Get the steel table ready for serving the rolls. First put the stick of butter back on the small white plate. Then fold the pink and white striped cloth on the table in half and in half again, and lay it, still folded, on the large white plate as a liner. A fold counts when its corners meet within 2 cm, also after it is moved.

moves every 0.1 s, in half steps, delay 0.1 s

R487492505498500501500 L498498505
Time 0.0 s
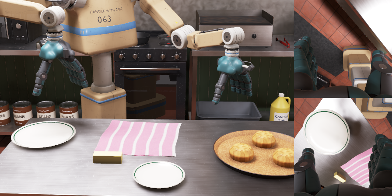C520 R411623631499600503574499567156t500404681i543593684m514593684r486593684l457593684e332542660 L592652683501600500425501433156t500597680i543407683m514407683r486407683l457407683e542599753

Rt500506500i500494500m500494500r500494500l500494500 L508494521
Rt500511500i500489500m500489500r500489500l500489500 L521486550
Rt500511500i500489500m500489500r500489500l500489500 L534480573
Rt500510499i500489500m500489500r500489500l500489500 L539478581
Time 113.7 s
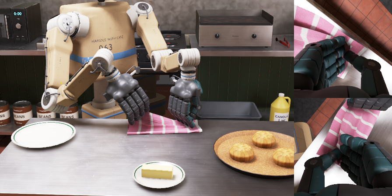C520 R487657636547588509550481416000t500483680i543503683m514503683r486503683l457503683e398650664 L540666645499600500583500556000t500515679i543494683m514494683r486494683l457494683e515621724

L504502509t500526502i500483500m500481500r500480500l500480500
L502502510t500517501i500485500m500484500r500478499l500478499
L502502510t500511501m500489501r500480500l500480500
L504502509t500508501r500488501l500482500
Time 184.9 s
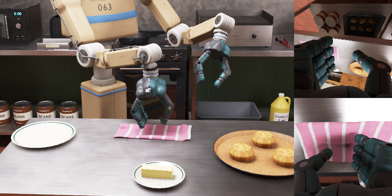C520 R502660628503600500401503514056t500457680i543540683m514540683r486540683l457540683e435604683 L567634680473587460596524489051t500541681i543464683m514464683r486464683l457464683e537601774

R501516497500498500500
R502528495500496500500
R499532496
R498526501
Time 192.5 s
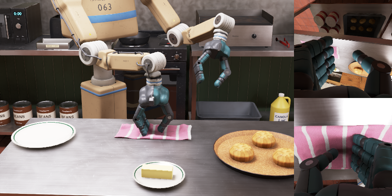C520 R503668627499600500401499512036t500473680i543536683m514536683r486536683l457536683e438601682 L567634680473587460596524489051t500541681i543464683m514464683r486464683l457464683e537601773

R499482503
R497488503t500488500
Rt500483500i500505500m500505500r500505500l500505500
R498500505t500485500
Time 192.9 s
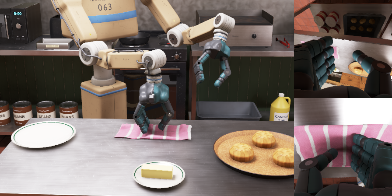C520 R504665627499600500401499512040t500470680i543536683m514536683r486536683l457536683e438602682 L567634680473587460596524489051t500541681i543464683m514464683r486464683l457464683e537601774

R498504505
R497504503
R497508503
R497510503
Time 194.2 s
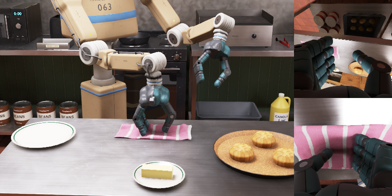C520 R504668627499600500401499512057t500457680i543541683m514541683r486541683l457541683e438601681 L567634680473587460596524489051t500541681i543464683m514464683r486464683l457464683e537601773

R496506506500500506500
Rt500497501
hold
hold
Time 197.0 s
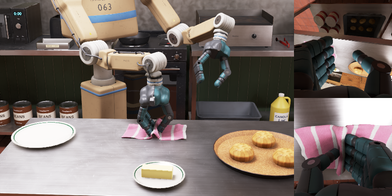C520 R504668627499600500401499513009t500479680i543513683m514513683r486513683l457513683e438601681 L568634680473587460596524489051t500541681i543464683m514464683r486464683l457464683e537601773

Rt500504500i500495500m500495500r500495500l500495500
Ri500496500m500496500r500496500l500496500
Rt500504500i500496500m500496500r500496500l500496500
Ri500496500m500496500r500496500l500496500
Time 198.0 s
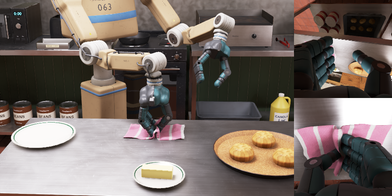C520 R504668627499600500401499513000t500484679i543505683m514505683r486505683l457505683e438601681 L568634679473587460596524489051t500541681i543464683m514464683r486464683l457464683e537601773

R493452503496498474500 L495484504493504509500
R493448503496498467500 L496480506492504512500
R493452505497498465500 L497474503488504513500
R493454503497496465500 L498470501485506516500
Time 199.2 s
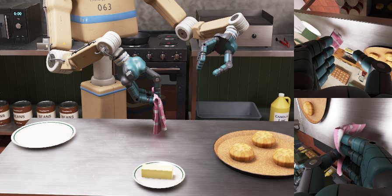C520 R502634626562578503422562496000t500484679i543505683m514505683r486505683l457505683e403611679 L567618679443561444582547468051t500540681i543464683m514464683r486464683l457464683e548594781

R498474501
R499490503500498496500
L498498505
hold
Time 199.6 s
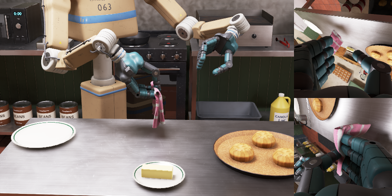C520 R502629626566574506426567493000t500484679i543505683m514505683r486505683l457505683e398609675 L567618679442559444581548466051t500540681i543464683m514464683r486464683l457464683e549594781

hold
hold
hold
hold
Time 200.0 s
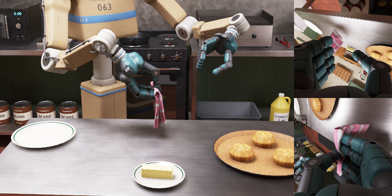C520 R502629626567574506426567493000t500484679i543505683m514505683r486505683l457505683e398609675 L567618679442559444581548466051t500540681i543464683m514464683r486464683l457464683e549594781

R498498501
hold
hold
hold
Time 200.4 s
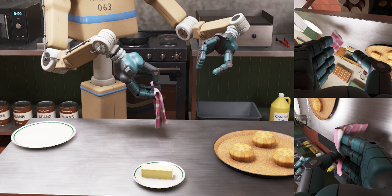C520 R502629626567574506426567493000t500484679i543505683m514505683r486505683l457505683e398609675 L567618679442559444581548466051t500540681i543464683m514464683r486464683l457464683e549594781

hold
hold
hold
hold
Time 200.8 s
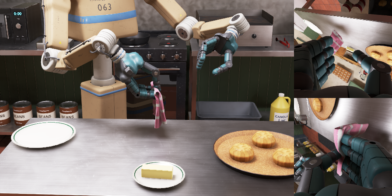C520 R502629626567574506426567493000t500484679i543505683m514505683r486505683l457505683e398609675 L567618679442559444581548466051t500540681i543464683m514464683r486464683l457464683e549594781

hold
hold
hold
hold
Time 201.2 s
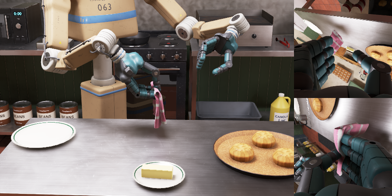C520 R502629626567574506426567493000t500484679i543505683m514505683r486505683l457505683e398609675 L567618679442559444581548466051t500540681i543464683m514464683r486464683l457464683e549594781

hold
hold
hold
hold
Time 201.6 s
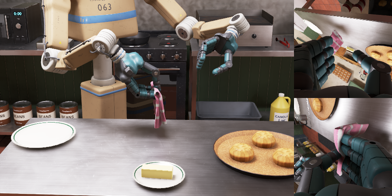C520 R502629626567574506426567493000t500484679i543505683m514505683r486505683l457505683e398609675 L567618679442559444581548466051t500540681i543464683m514464683r486464683l457464683e549594781

hold
hold
hold
hold
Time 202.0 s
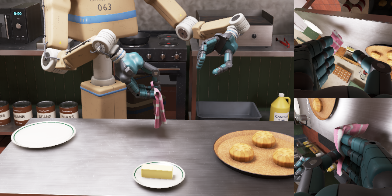C520 R502629626567574506426567493000t500484679i543505683m514505683r486505683l457505683e398609675 L567618679442559444581548466051t500540681i543464683m514464683r486464683l457464683e549594781

R474514499
R447530496
R428540495
R419542494
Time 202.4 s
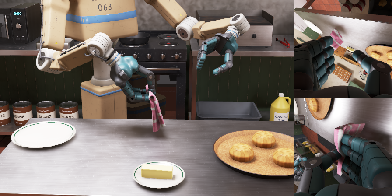C520 R495633625566574506426567493000t500484679i543505683m514505683r486505683l457505683e393609676 L567618679442559444581548466051t500540681i543464683m514464683r486464683l457464683e549594781

R418546493499500503500
R420546492500500506500
R422548493500500511500
R422548493497500516500
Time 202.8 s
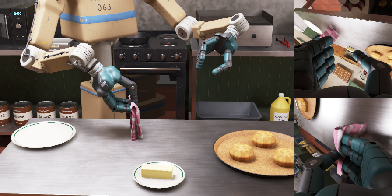C520 R478643624564576507424565493000t500484679i543505683m514505683r486505683l457505683e376608678 L566618679442559444581548466051t500540681i543464683m514464683r486464683l457464683e549594781

R423548495497502520500
R423546495496502523500
R423544495497500527500
R423540495498500529500
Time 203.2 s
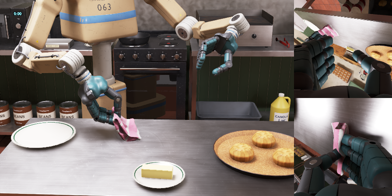C520 R460654622552586505415552492000t500484679i543505683m514505683r486505683l457505683e367605680 L566618679442559444581548466051t500540681i543464683m514464683r486464683l457464683e549594781

R432530496497500531500
R441522497497500531500
R454514498497500525500
R468508499496500519500
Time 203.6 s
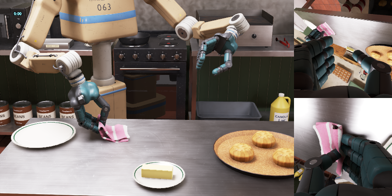C520 R446661620532595503406532491000t500484679i543505683m514505683r486505683l457505683e365605680 L566618679442559444581548466051t500540681i543464683m514464683r486464683l457464683e549594781

R483504500498502511500
R494500502
hold
hold
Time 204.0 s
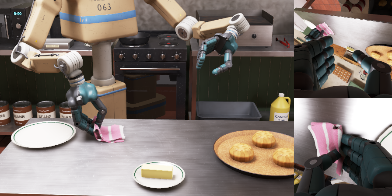C520 R443662620525597502404526491000t500484679i543505683m514505683r486505683l457505683e366605680 L566618679442559444581548466051t500540681i543464683m514464683r486464683l457464683e549594781

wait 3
R481490501500498500500
R463482497500496500500
R447480496
R440480495500498500500
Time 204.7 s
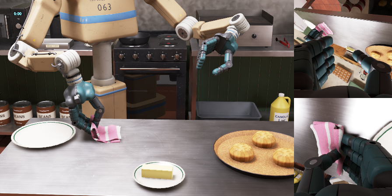C520 R439660620525597503404525490000t500484679i543505683m514505683r486505683l457505683e362603679 L567618679442559444581548466051t500540681i543464683m514464683r486464683l457464683e549594781

R436484494500498500500
R438490494
R438496494500498500500
R438498494
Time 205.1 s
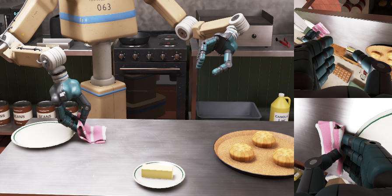C520 R426657618525597503404526488000t500484679i543505683m514505683r486505683l457505683e348593677 L566618679442559444581548466051t500540681i543464683m514464683r486464683l457464683e549594781

R436500494
R434500495
R434500495
R437500496
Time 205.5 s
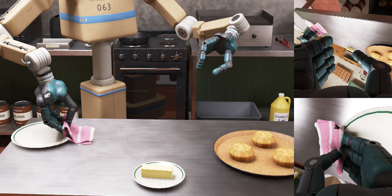C520 R412657616525597504404526488000t500484679i543505683m514505683r486505683l457505683e338583677 L566618679442559444581548466051t500540681i543464683m514464683r486464683l457464683e549594781

R437502496
R434504495
R436504494499500498500
R436506494
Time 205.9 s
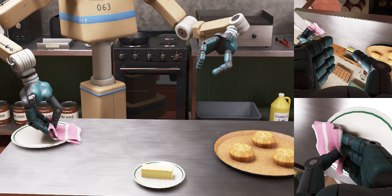C520 R398658614526597504404526488000t500484679i543505683m514505683r486505683l457505683e330573677 L566618679442559444581548466051t500540681i543464683m514464683r486464683l457464683e549594781

R437508496499500498500
R441508497499500496500
R450506498
R461504500
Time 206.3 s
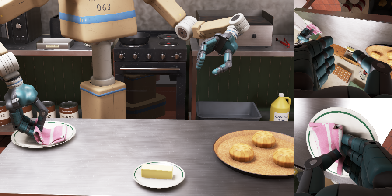C520 R385660612528596504405528487000t500484679i543505683m514505683r486505683l457505683e325566679 L566618679442559444581548466051t500540681i543464683m514464683r486464683l457464683e549594781

R477500502500502500500
hold
hold
hold
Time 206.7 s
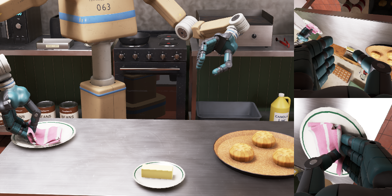C520 R380661612529596504405529488000t500484679i543505683m514505683r486505683l457505683e324564679 L566618679442559444581548466051t500540681i543464683m514464683r486464683l457464683e549594781

hold
Rt500517492i500495497m500495497r500495497l500495497
R497494503t500501498i500509500m500509500r500509500l500510500
Rt500483501i500525501m500525501r500525501l500525501
R494492502t500476501i500523500m500523500r500523500l500523500
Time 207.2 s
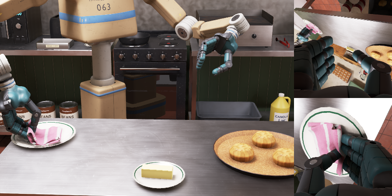C520 R380661612529596504405529488000t500485679i543507683m514507683r486507683l457507683e324564679 L566618679442559444581548466051t500540681i543464683m514464683r486464683l457464683e549594781

R491490504t500476502m500518500r500518500l500517500
R491490504t500484501i500513500m500514500r500514500l500513500
R491490504i500509500m500509500r500509500l500509500
R488490502499500503500t500496500
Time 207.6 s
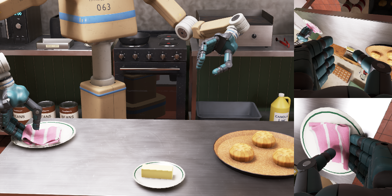C520 R379660612529596504405529488040t500465680i543530683m514530683r486530683l457530683e323562679 L566618679442559444581548466051t500540681i543464683m514464683r486464683l457464683e549594781

R488488502498500507500
R488486502497500510500
R488484502498498511500
R486480503499500513500
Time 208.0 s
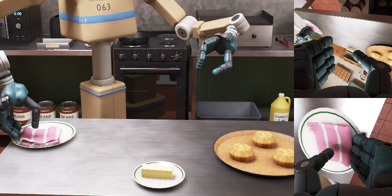C520 R377658612524597503404524488049t500461680i543536683m514536683r486536683l457536683e323559678 L566618679442559444581548466051t500540681i543464683m514464683r486464683l457464683e549594781

R486474503497500516500
R488466502496496517500
R500456504495480515500
R509450507494462513500
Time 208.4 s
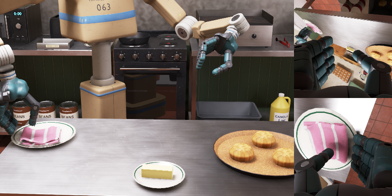C520 R375653611513599502402513486050t500461680i543536683m514536683r486536683l457536683e322553676 L566618679442559444581548466051t500540681i543464683m514464683r486464683l457464683e549594781

R517466506495448508500
R524488508496440506500
R529502508494438502500
R531504508494440502500
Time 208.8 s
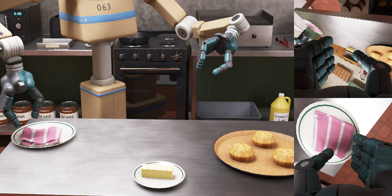C520 R379647612505600502413505451050t500461680i543536683m514536683r486536683l457536683e324551673 L567618679442559444581548466051t500540681i543464683m514464683r486464683l457464683e549594781

R529506508494440502500
R531506510494440502500
R531504510497440503500
R531504508497438503500
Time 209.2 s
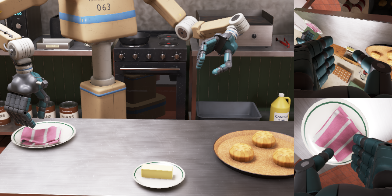C520 R387649613503600501445502417050t500461680i543536683m514536683r486536683l457536683e327562674 L566618679442559444581548466051t500540681i543464683m514464683r486464683l457464683e549594781

R531506508496438501500
R529506508496442501500
R526504507497448503500
R520502507497456503500
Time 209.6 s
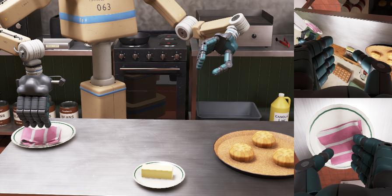C520 R394651614502600501489501401050t500461680i543536683m514536683r486536683l457536683e332573674 L566618679442559444581548466051t500540681i543464683m514464683r486464683l457464683e549594781

R510500505498474501500
hold
hold
hold
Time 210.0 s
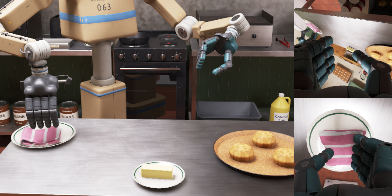C520 R397652615500600500510500401050t500461680i543536683m514536683r486536683l457536683e335577674 L566618679442559444581548466051t500540681i543464683m514464683r486464683l457464683e549594781

hold
R497496503
hold
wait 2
R505502507498494494500t500496500i500504500m500504500r500504500l500504500
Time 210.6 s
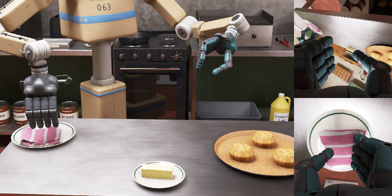C520 R397652615500600500510500400050t500461680i543536683m514536683r486536683l457536683e335577674 L566618679442559444581548466051t500540681i543464683m514464683r486464683l457464683e549594781

R514506510497488486500
R523510515495482481500
R525512516493480477500
R528514517495480474500
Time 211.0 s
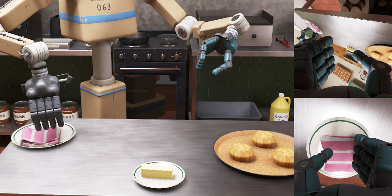C520 R402654617512599499520497402056t500458680i543540683m514540683r486540683l457540683e333576676 L566618679442559444581548466051t500540681i543464683m514464683r486464683l457464683e549594781

R529516515493480475500
R527518515491480476500
R525520514492482479500
R515524511495488487500
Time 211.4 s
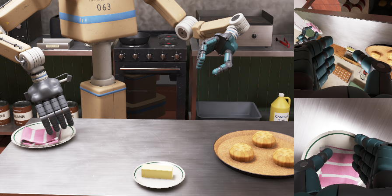C520 R409659620530595497534487407057t500457680i543540683m514540683r486540683l457540683e330577681 L566618679442559444581548466051t500540681i543464683m514464683r486464683l457464683e549594781

R507524506497496493500
R501514504
R497504503
hold
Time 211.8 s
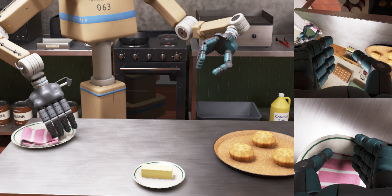C520 R411663620535594497537484408057t500457680i543540683m514540683r486540683l457540683e332582685 L566618679442559444581548466051t500540681i543464683m514464683r486464683l457464683e549594781

hold
R499500503498500501500
R499504503
R499504503
R499504503t500499500
